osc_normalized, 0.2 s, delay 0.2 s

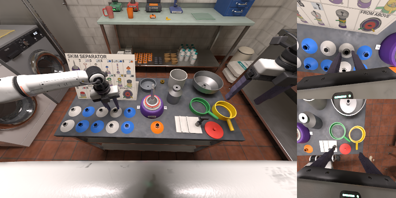R 385 -401 249, 0 0 -100, -21 -98 0, 104. L 456 215 56, 0 1 -100, 24 -97 0, 42. Base. Camera 143 0 588, 58 0 -81, 0 -100 0

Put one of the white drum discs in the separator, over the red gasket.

[0.000, 0.000, 0.000, 0.000, 0.000, 0.000, -0.63, 0.000, 0.000, -0.043, -0.004, 0.003, 0.011, 0.35, 0.000, 0.000, 0.000]
